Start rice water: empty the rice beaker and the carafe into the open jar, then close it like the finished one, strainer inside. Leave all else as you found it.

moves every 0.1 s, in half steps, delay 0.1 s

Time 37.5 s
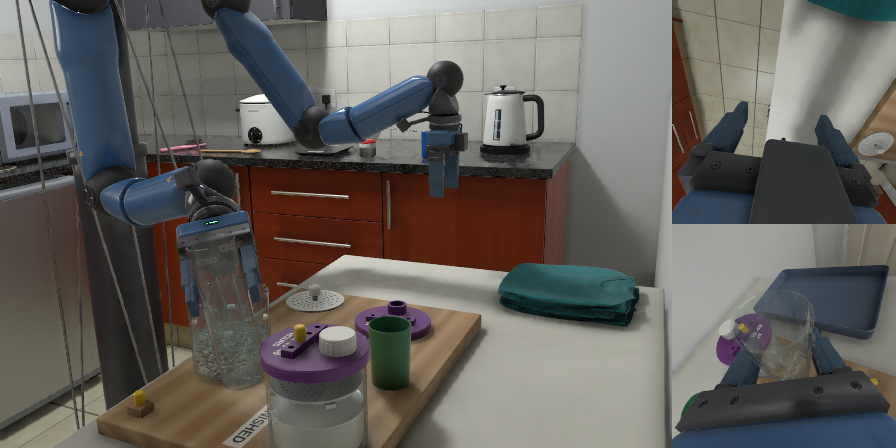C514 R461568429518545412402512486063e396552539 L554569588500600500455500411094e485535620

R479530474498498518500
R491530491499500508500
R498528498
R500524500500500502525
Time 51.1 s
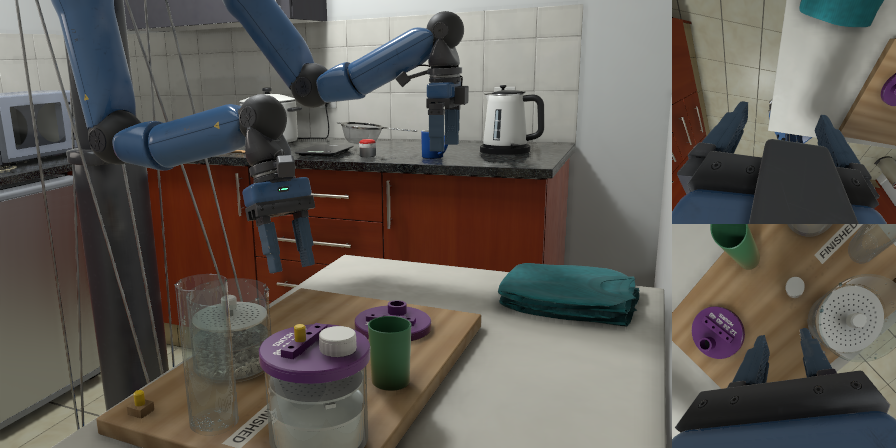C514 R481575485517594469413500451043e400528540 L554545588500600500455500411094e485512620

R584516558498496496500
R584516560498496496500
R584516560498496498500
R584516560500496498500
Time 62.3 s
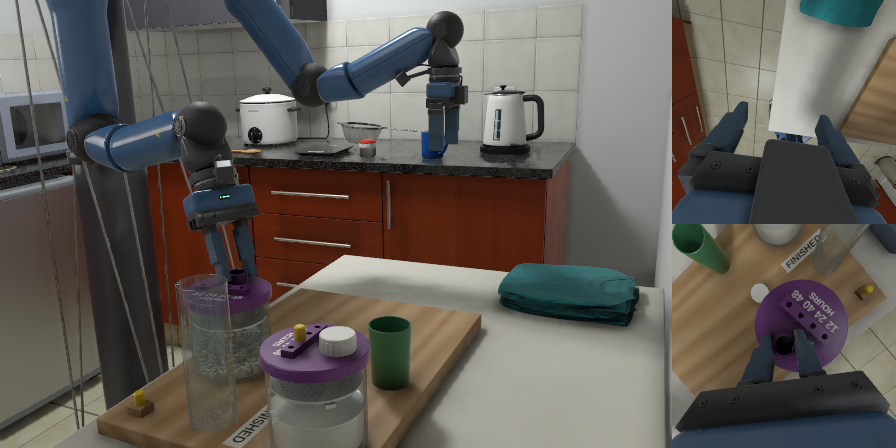C514 R460575474522592467416501446030e388529547 L554545588500600500455500411094e485512620

hold
hold
hold
R500500498500500500510 L500500500
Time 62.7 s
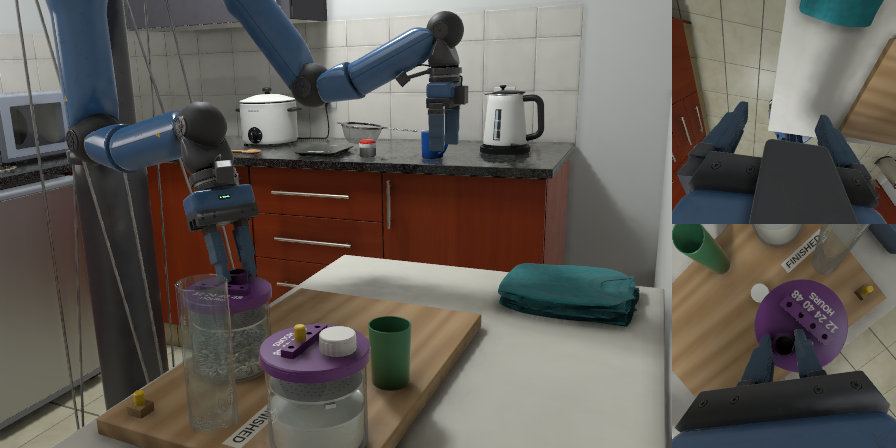C514 R460575475522592467416500446030e388529547 L554545588500600500455500411094e485512620

hold
hold
hold
hold
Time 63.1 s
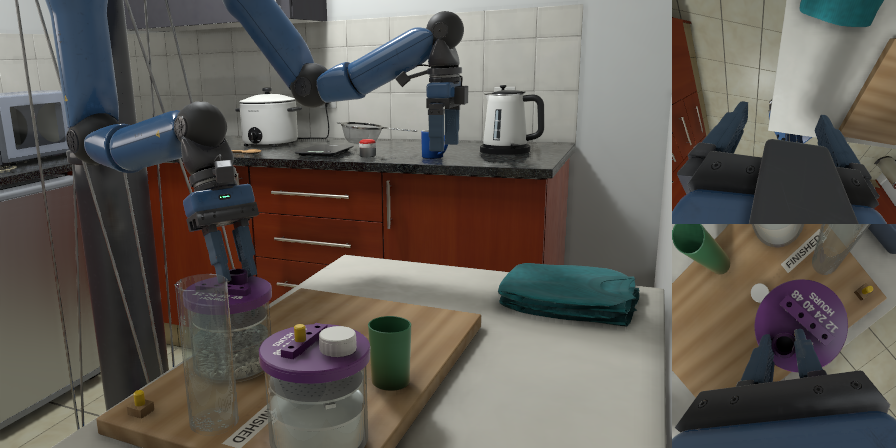C514 R460575475522592467416500446030e388529547 L554545588500600500455500411094e485512620

hold
hold
hold
hold
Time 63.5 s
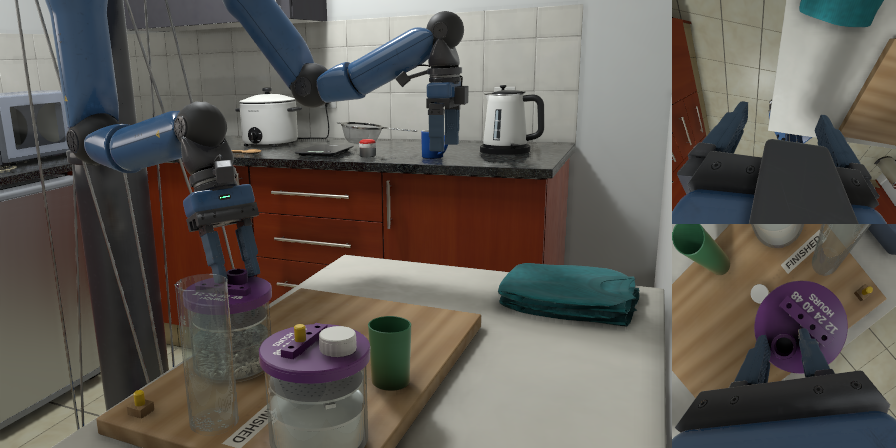C514 R460575474522592467416500446040e388529547 L554545588500600500455500411094e485512620

R498490502
R498478502502500500527
R510462497502504500500
R527450491502512500500
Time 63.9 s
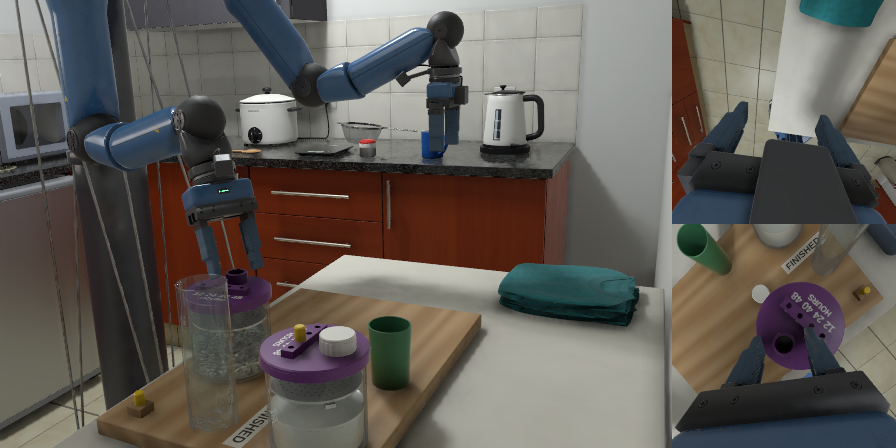C514 R460571474522592467415501447062e388529547 L554545588500600500455500411094e485512620

R546452482502522500500
R564464476502530502500
R573480473502536502500
R577490473502536502500
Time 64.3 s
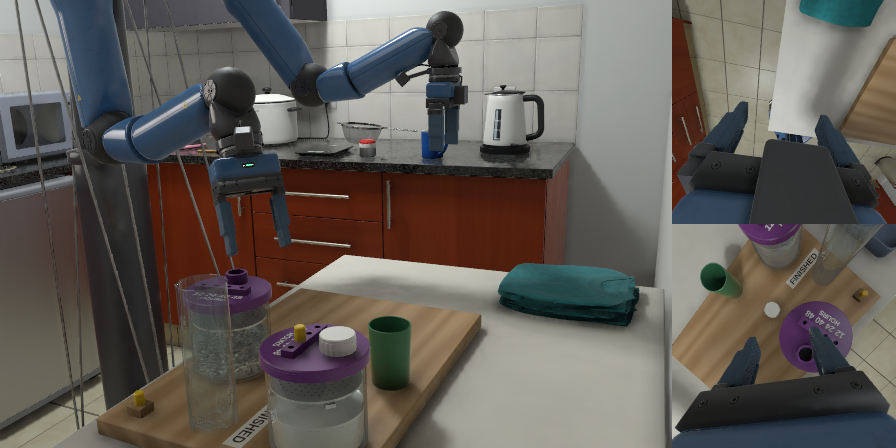C514 R471562470515593465407501463067e398528539 L554545588500600500455500411094e485512620

R572500475502536500500
R564510478502536500500
R548528482502536500500
R533544488502536500500
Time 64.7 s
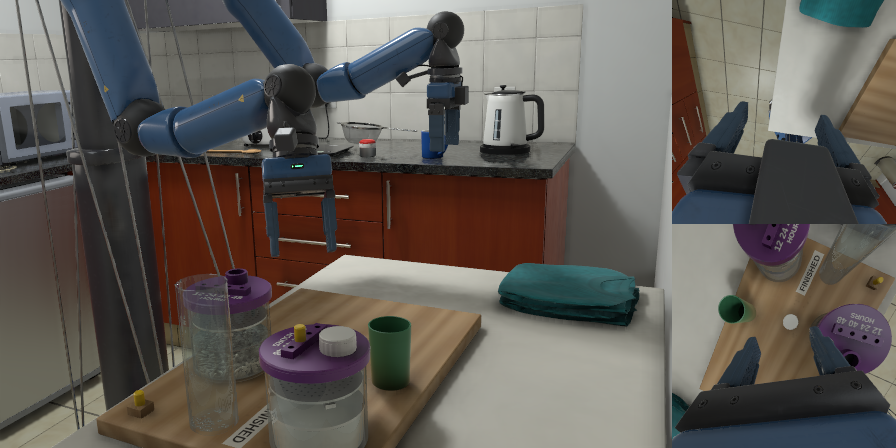C514 R486564465504593464400501490067e415523529 L554545588500600500455500411094e485512620

R519562494502534500500
R506574497502534500500
R498580498502532500500
R496578497502526500500
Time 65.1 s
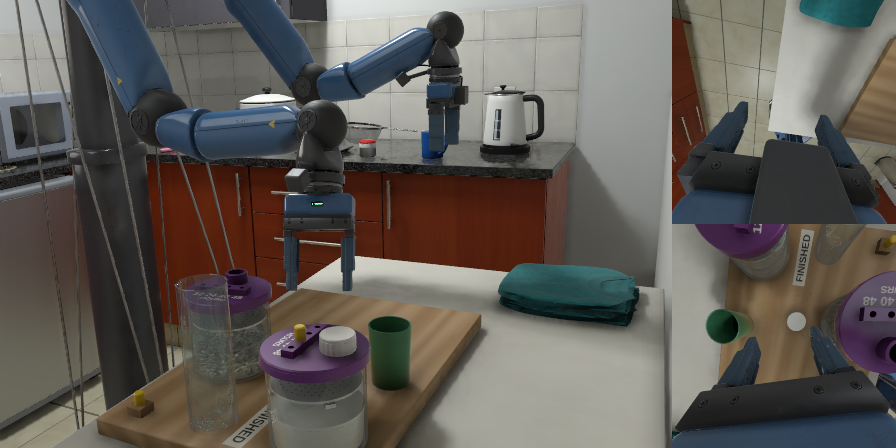C514 R490579463494594466401500517067e424519525 L554545588500600500455500411094e485512620

R495562493502516500500
R495540491
R495520495
hold
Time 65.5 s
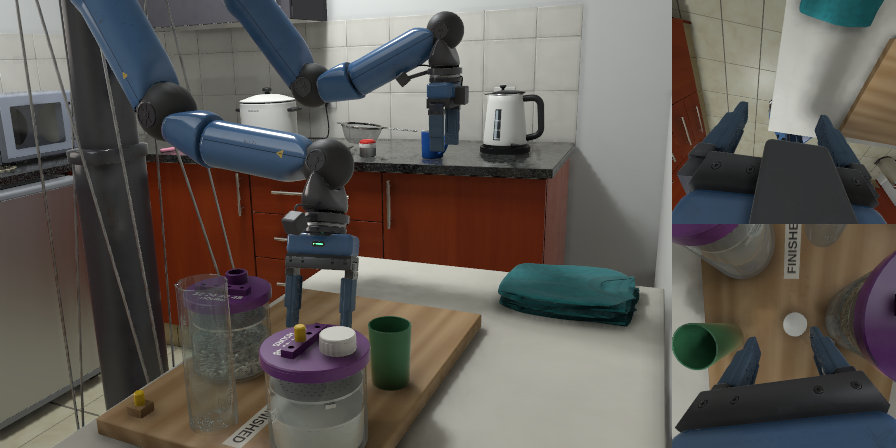C514 R489591462491594468404500527067e428517522 L554545588500600500455500411094e485512620

R500500500
hold
hold
R498504498
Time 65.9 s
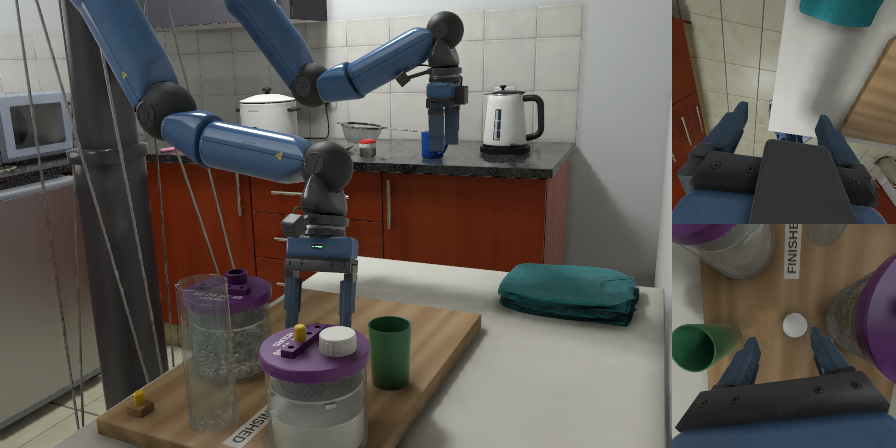C514 R489591462491594468404500527067e428516522 L554545588500600500455500411094e485512620

R494512499
R489522495
R485532492
R487538490
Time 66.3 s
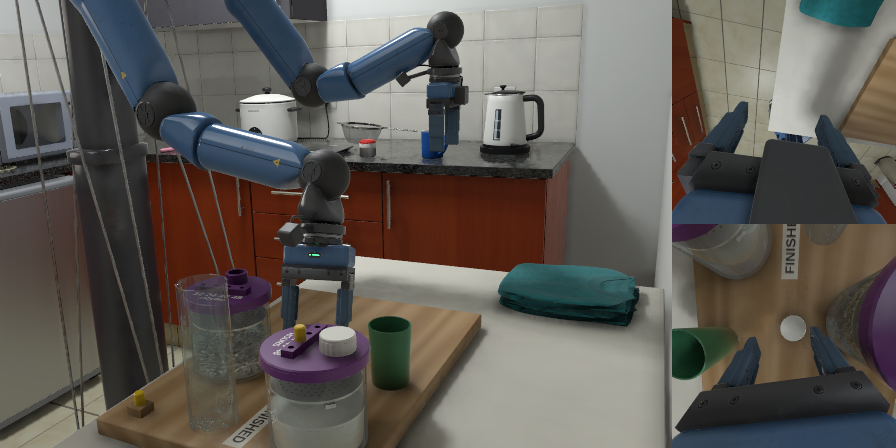C514 R487595461491594468404500527067e428516521 L554545588500600500455500411094e485512620

R491538489
R495530491
R497524492
R498514496
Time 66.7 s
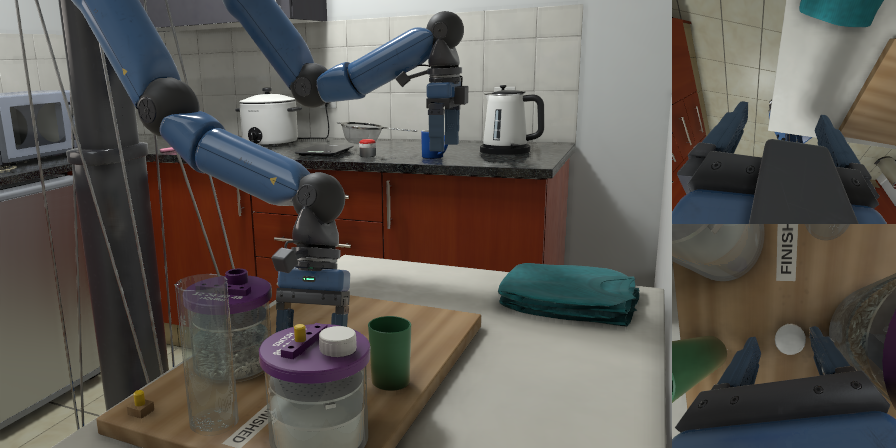C514 R485602458491594468404500527067e430515519 L554545588500600500455500411094e485512620

hold
hold
R500498500498500500460
R500500500498500500460
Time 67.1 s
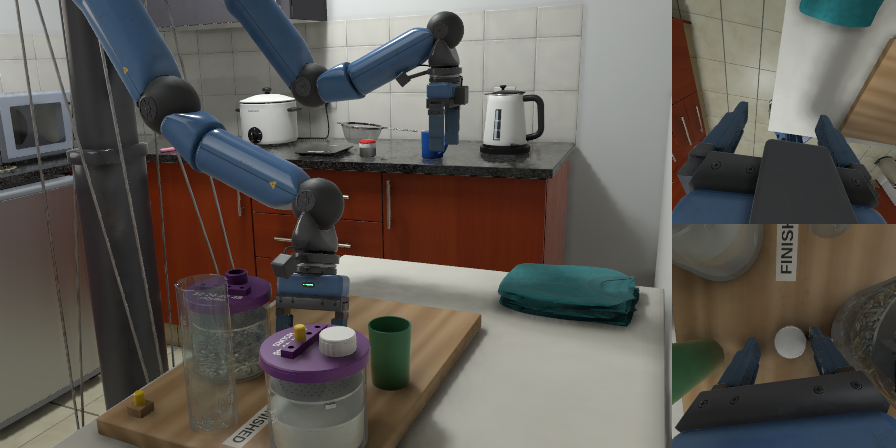C514 R485604458491594468404500527067e430514518 L554545588500600500455500411094e485512620

R500500500500500500460
hold
R500498500500500500460
R500498500500500500460
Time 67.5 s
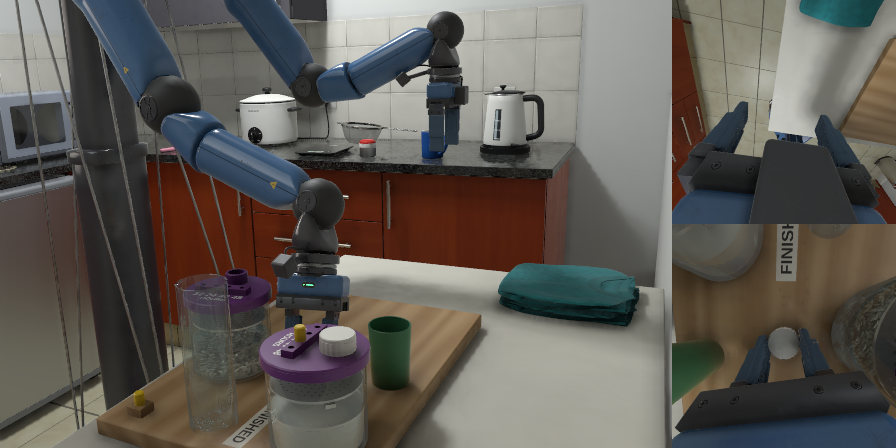C514 R485604458491594467404500527040e430514518 L554545588500600500455500411094e485512620

hold
hold
hold
hold
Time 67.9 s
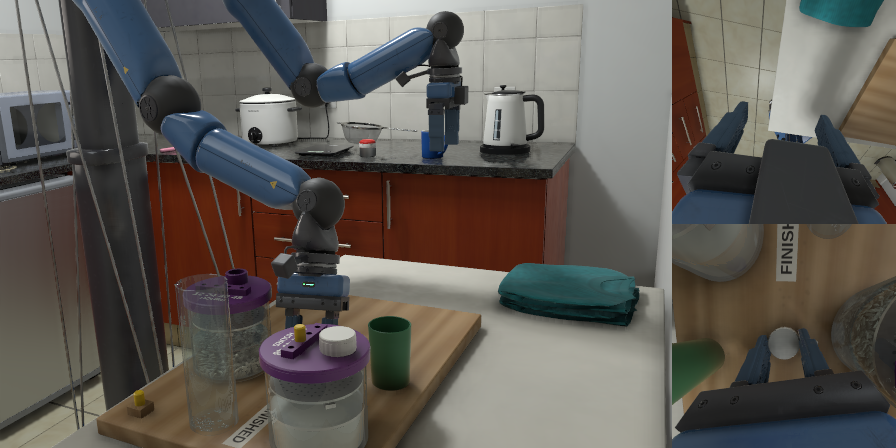C514 R485603458491594467404500527039e430514518 L554545588500600500455500411094e485512620

R500488500
R500472500
R500448500500492500500
R500426500500484500500
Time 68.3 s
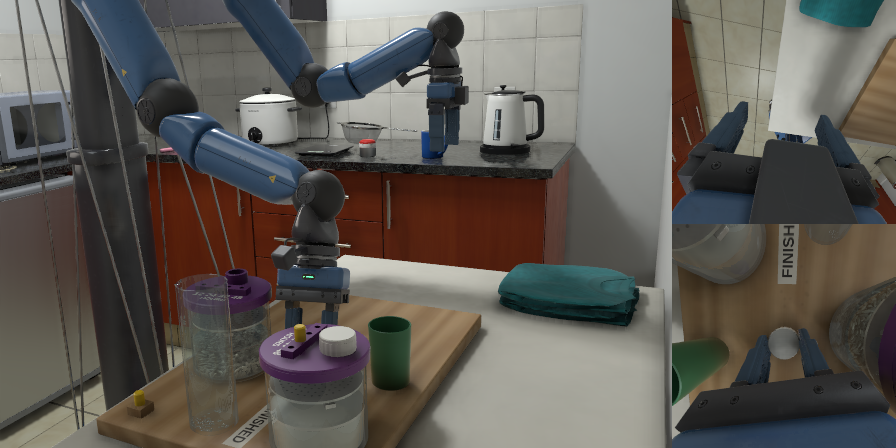C514 R485599458491594467403500526039e429515519 L554545588500600500455500411094e485512620

R500414500500476500500
R500408500500468500500
R502406500500464500500
R500410500500464502500
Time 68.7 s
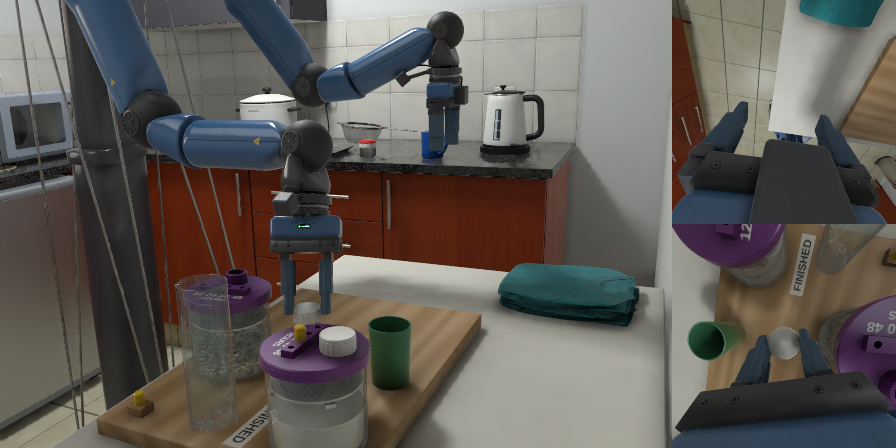C514 R485580458499594466400501506039e421520523 L554545588500600500455500411094e485512620

R489422507500464502500
R474440517500462500500
R453464530500462500500
R436484540500464500500
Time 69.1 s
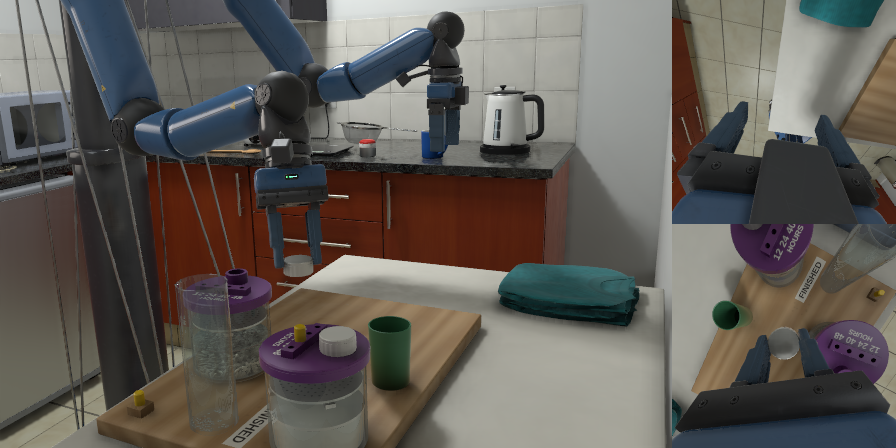C514 R482565461508594467403500478039e415523527 L554545588500600500455500411094e485512620

R431496547500466500500
R435500544500468500500
R452500532500478500500
R470500520500486502500
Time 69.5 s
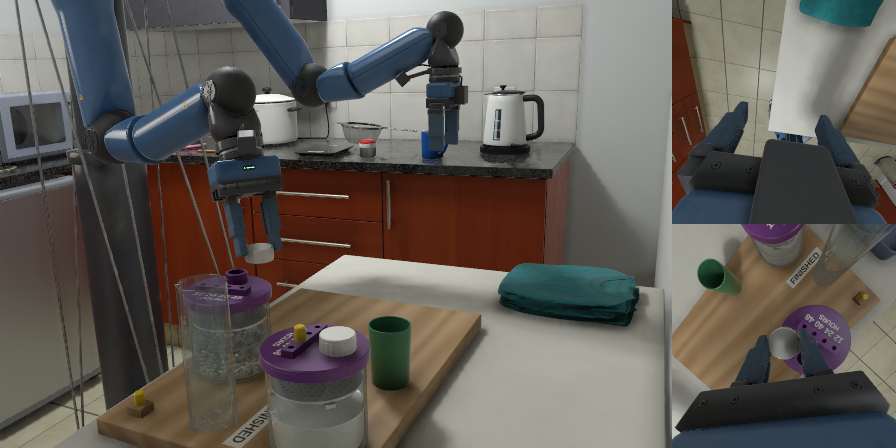C514 R468564470516594469411501455039e400528537 L554545588500600500455500411094e485512620

R487502508
R498502500500498500500
R500500500
hold
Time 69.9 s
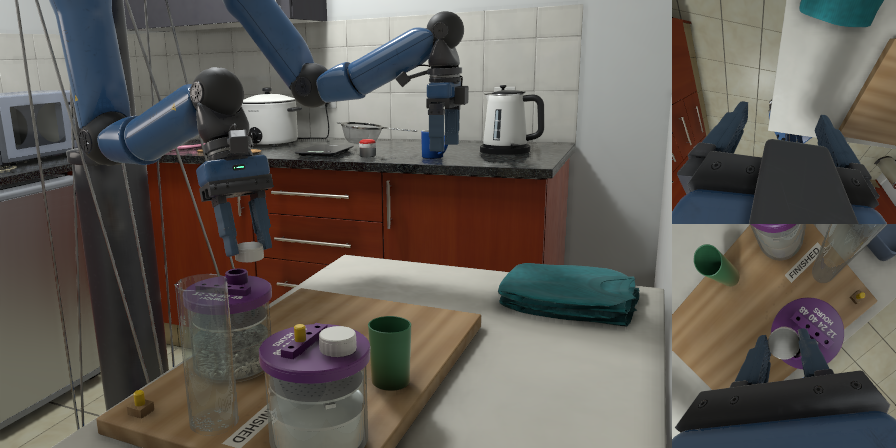C514 R465564472517594470413500450039e396528540 L554545588500600500455500411094e485512620

hold
R493502505
R485506508
R475510513
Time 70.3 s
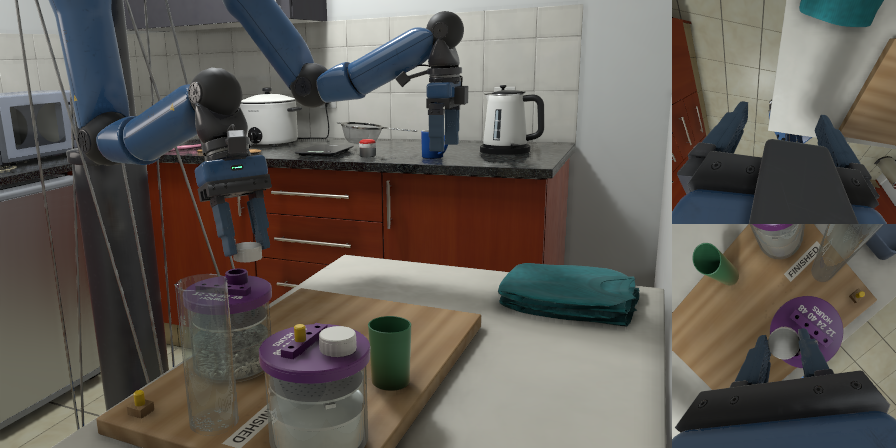C514 R464564473517594470413500450039e396528540 L554545588500600500455500411094e485512620

R472512516
R479516511
R491520505
R498518502
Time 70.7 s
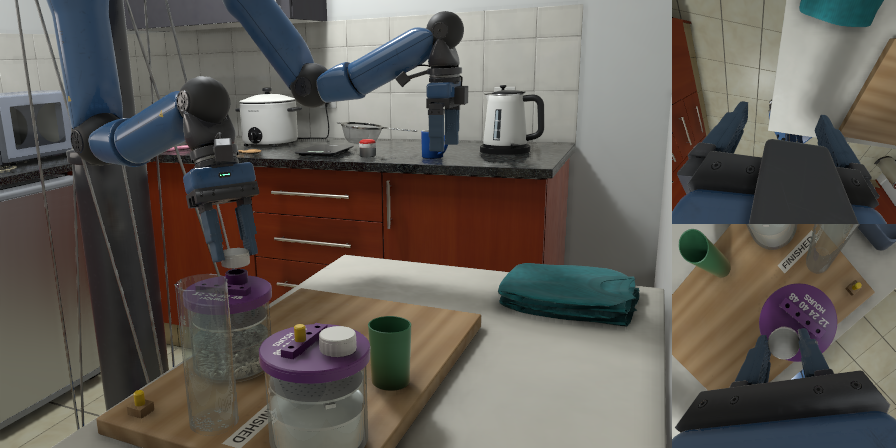C514 R459567475517594470413500450039e391529544 L554545588500600500455500411094e485512620

R500514500
R502512498
R500512500
R500514500
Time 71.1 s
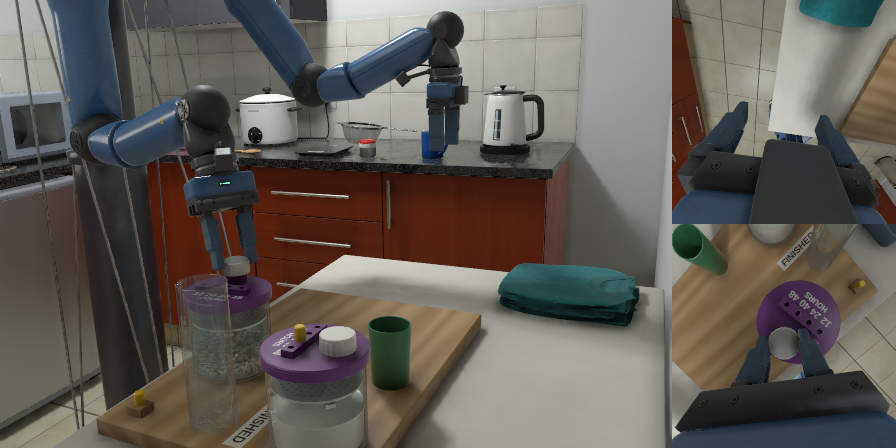C514 R459570475517594470413500450039e390529545 L554545588500600500455500411094e485512620

R500518500
R500520500
hold
hold
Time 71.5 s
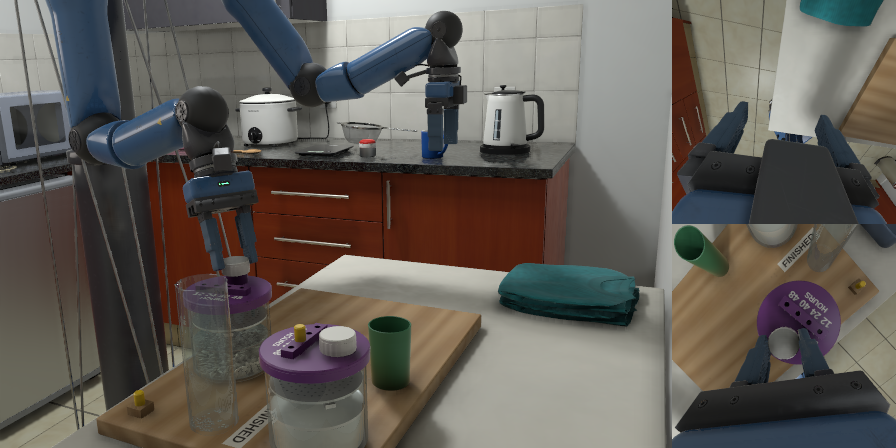C514 R459570475519593469413501451040e390529545 L554545588500600500455500411094e485512620

hold
R498512500
R500496498
R500490498
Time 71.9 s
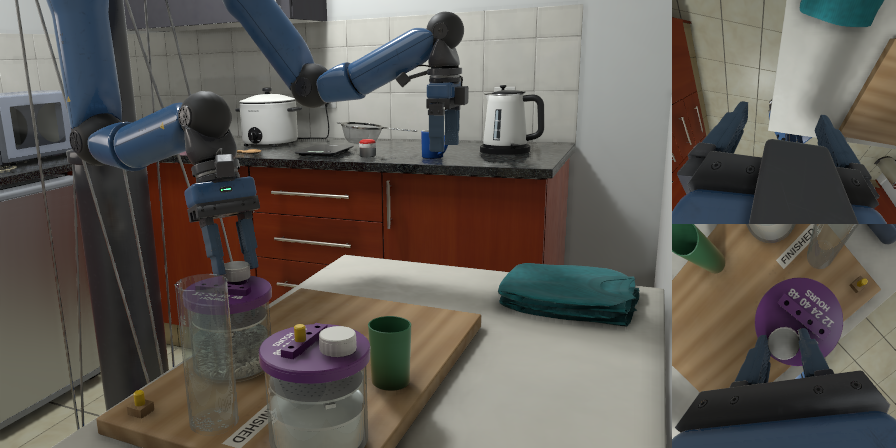C514 R459572475517594470413500450039e390529545 L554545588500600500455500411094e485512620

R502490500
hold
R498496502
hold
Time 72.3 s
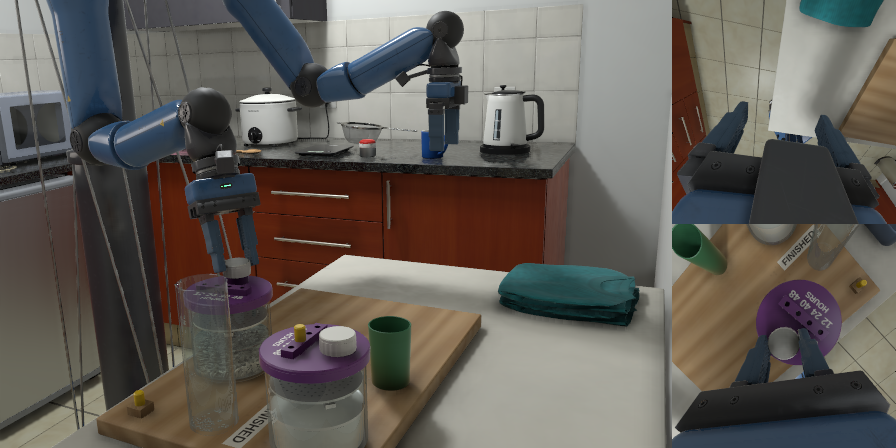C514 R460571475517594470413500451039e391529545 L554545588500600500455500411094e486512620

R496502502
hold
R494500501
R494500499
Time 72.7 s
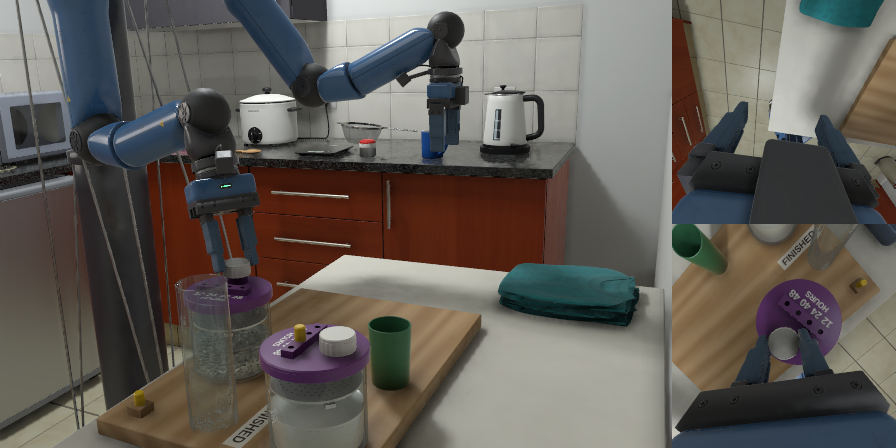C514 R460571475518594470413500450039e390529545 L554545588500600500455500411094e485512620

R494500497
R497500494
hold
R501500494498502500500
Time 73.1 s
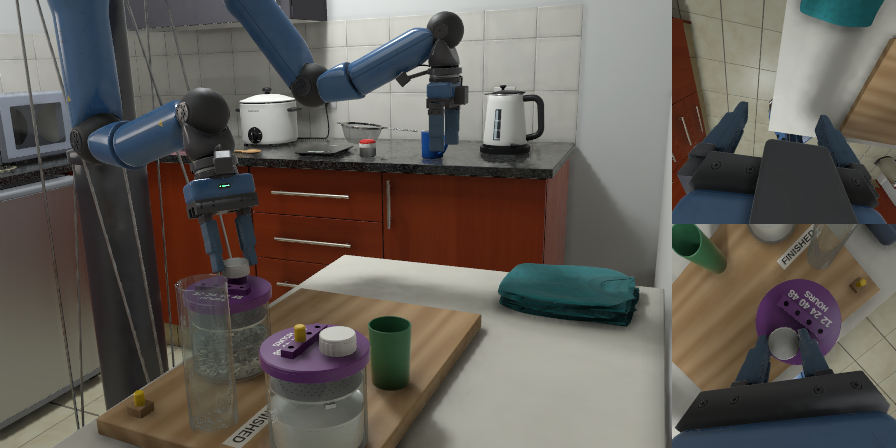C514 R459571475517594471413500450039e390529545 L554545588500600500455500411094e485512620

R502500496
R502500498
R502500498
R502500500
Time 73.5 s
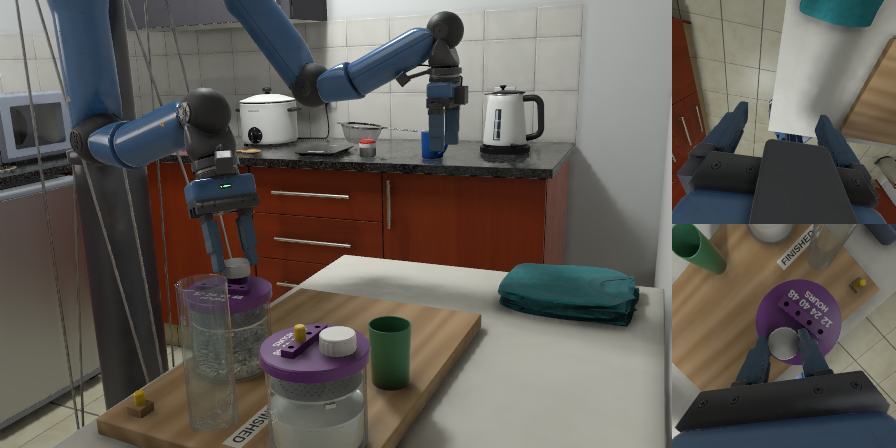C514 R459571475517594470413500451039e390529545 L554545588500600500455500411094e485512620

R500500502
R498500502
R496498502
R496498500
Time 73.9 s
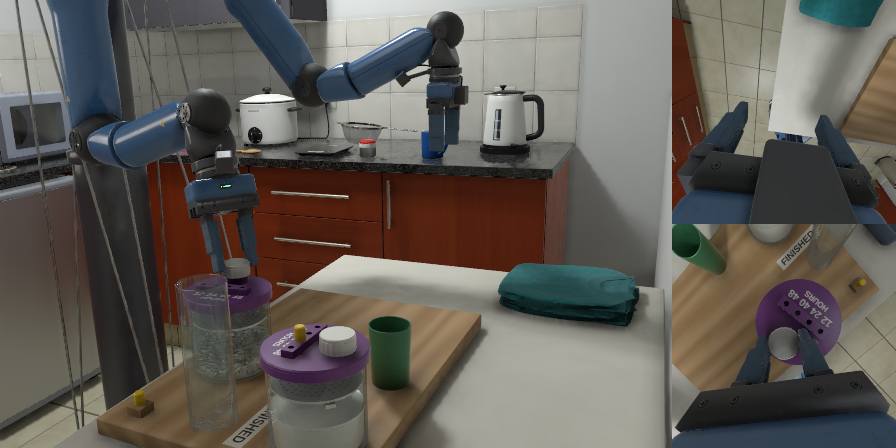C514 R459571475517594469413500451039e390529545 L554545588500600500455500411094e485512620

R494500499
R494500497
R496500497
R498500496
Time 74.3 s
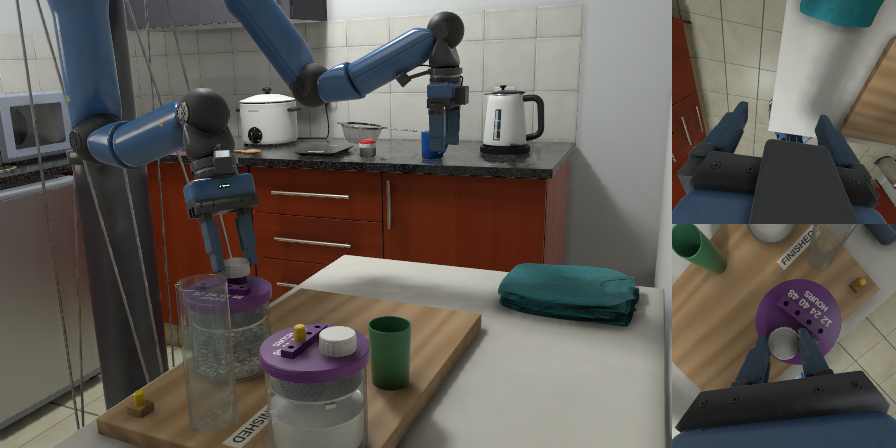C514 R459571475518594470413500451039e390529545 L554545588500600500455500411094e485512620

R500502496
R502504496
R500504498
R500506498
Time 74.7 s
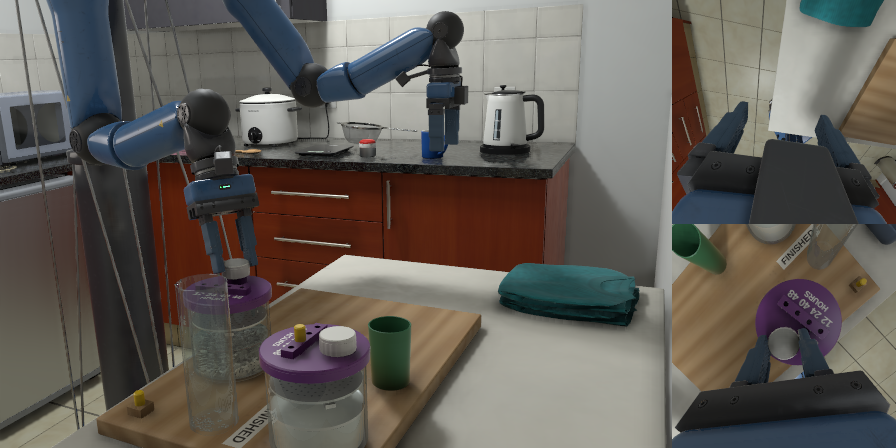C514 R459571475517594470413500451039e390529545 L554545588500600500455500411094e485512620

hold
R500504496
hold
hold
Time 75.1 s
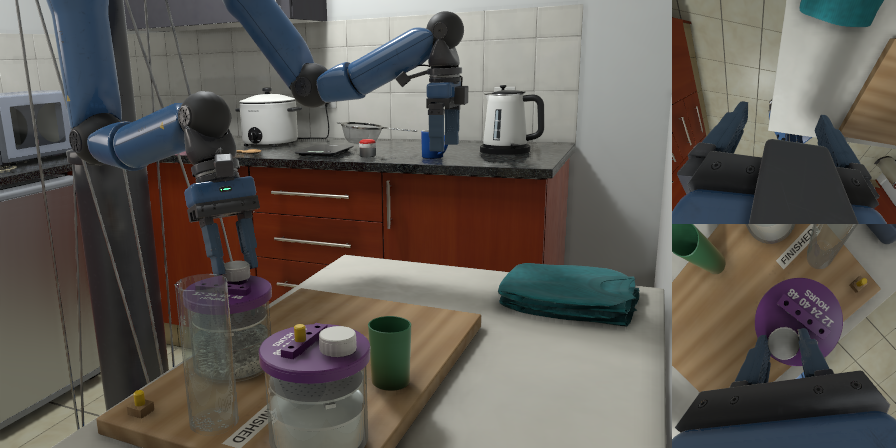C514 R459572475517594470413500451039e390529545 L554545588500600500455500411094e485512620

R500500496500512500500
R500500496500526500500
R498502498500542500500
R498502498500556500500
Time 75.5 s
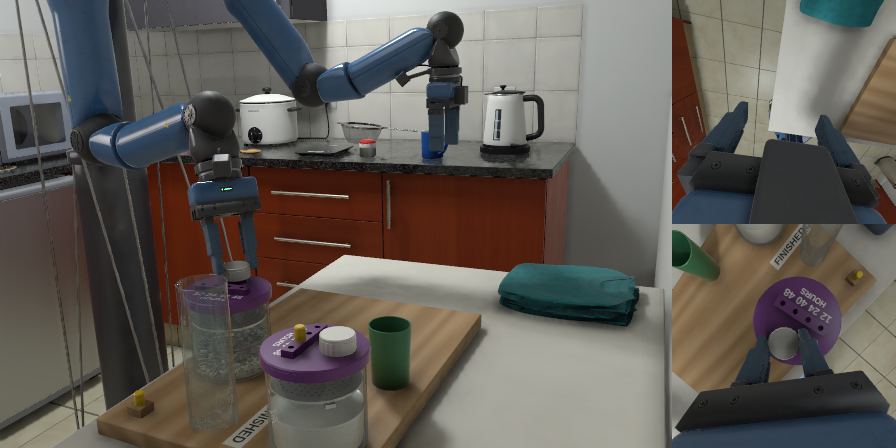C514 R459572475513594468407500463039e391529545 L554545588500600500455500411094e485512620

R498502498500562500500
R498500496500564500500
R498500496502564500500
R498500498500562500500
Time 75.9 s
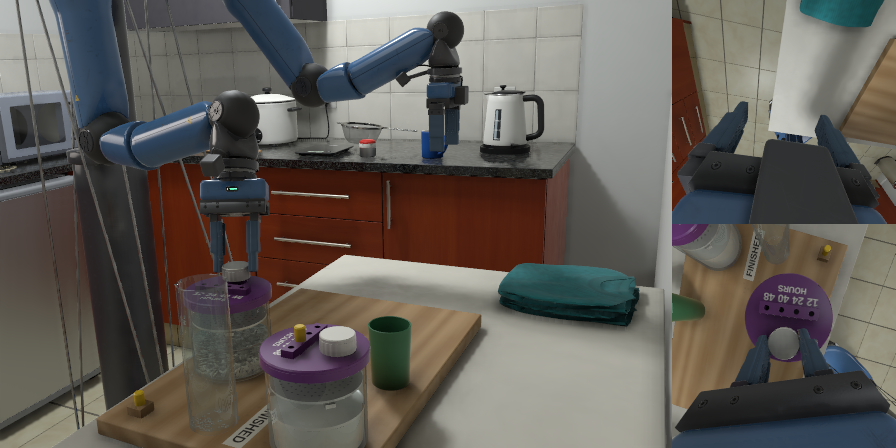C514 R459572475497594465400500508039e395529542 L554545588500600500455500411094e485512620

R498502498500562500500
R498500498500562498500
R498500498500550498500
R498500498500534500511
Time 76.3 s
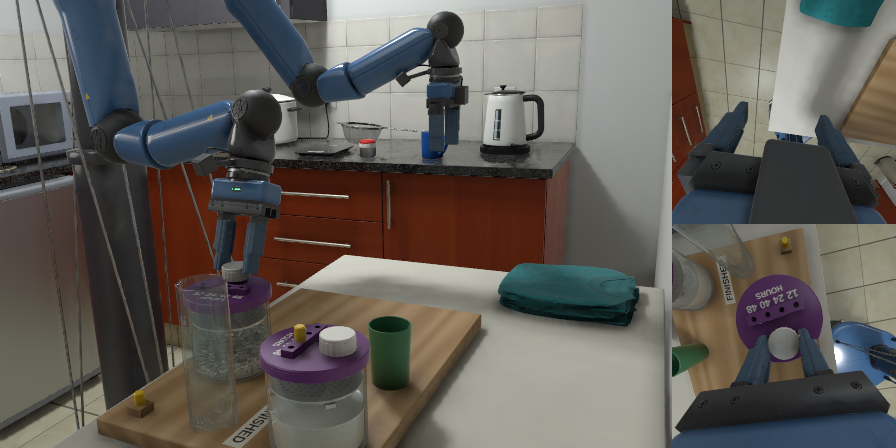C514 R459572475482594470414500550039e402527537 L554545588500600500455500411094e485512620

R498500498500518500500
hold
hold
hold
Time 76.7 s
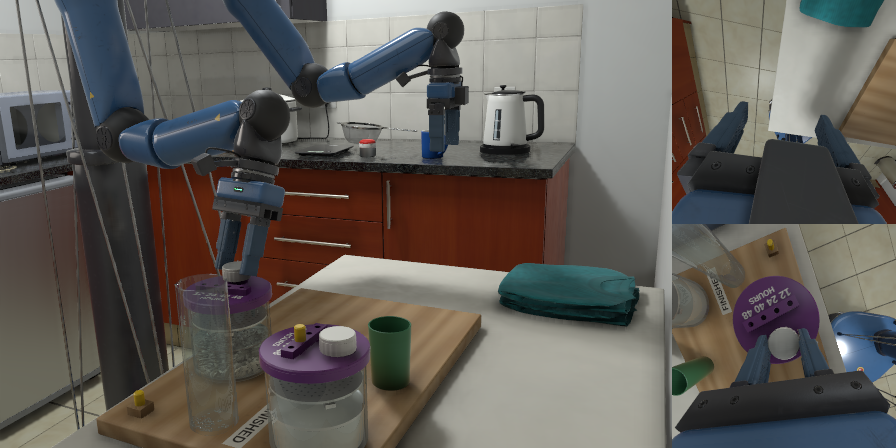C514 R459572475479594472420499560039e405527535 L554545588500600500455500411094e485512620

hold
hold
R500500500
R500500502500498498500
